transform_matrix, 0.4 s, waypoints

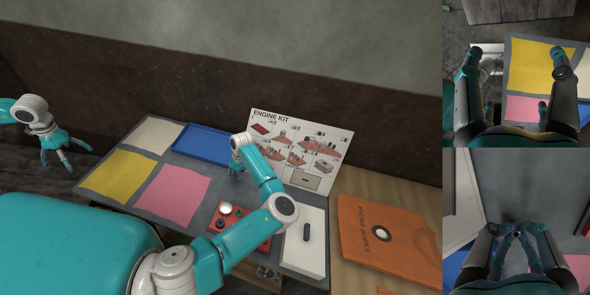R 521 -353 37, 0 0 -100, -58 81 0, 10, tips 0 -12 123, 11 0 123, 0 11 124, -12 0 124. L 343 268 203, 0 0 -100, 71 70 0, 126, tips 0 73 123, 73 0 123, 0 -73 123, -73 0 123. Base. Camera -24 -373 782, 68 12 -72, 20 -98 3
right matrix: -0.814 -0.581 -0.002 0.521 -0.581 0.814 -0.005 -0.353 0.004 -0.003 -1.000 0.037; gripper: 0.010; thumb: 0.000 -0.012 0.123; index: 0.011 0.000 0.123; middle: 0.000 0.011 0.124; ring: -0.012 0.000 0.124
left matrix: -0.703 0.712 0.005 0.343 0.712 0.703 -0.003 0.268 -0.005 0.001 -1.000 0.203; gripper: 0.126; thumb: 0.000 0.073 0.123; index: 0.073 0.000 0.123; middle: 0.000 -0.073 0.123; ring: -0.073 0.000 0.123
base: 0.000 0.000 0.000

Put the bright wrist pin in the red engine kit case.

right matrix: -0.814 -0.581 -0.002 0.521 -0.581 0.814 -0.004 -0.353 0.004 -0.003 -1.000 0.039; gripper: 0.000; thumb: 0.000 -0.004 0.119; index: 0.000 0.000 0.117; middle: 0.000 -0.002 0.117; ring: 0.000 0.000 0.117
left matrix: -0.703 0.712 0.005 0.343 0.712 0.703 -0.003 0.268 -0.006 0.001 -1.000 0.203
